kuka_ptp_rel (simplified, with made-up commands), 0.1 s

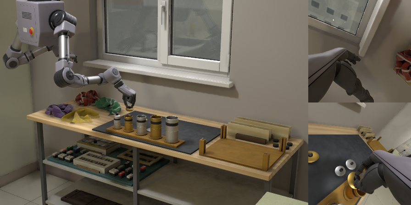R joints -29 29 115 -9 -68 71, 314 -457 168, 0 1 -100, 64 -77 0, 4, tips 14 32 124, 21 57 126, 5 45 63, -12 42 56, -28 39 51. L joints -22 24 139 155 72 -163, 380 337 285, 21 55 -81, -94 -10 -31, 96, tips 15 12 123, 26 -105 124, 5 -106 125, -16 -106 122, -40 -102 103. Torso joints 646. Base. Camera -1298 -2534 970, 63 72 -28, 76 -65 1

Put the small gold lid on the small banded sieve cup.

R: PTP_REL {A1 -1.55, A2 1.64, A3 0.03, A4 0.25, A5 -0.30, A6 3.81}
R: GRIP(0.0)
L: PTP_REL {A1 0.03, A2 0.05, A3 -0.01, A4 0.03, A5 0.02, A6 0.02}
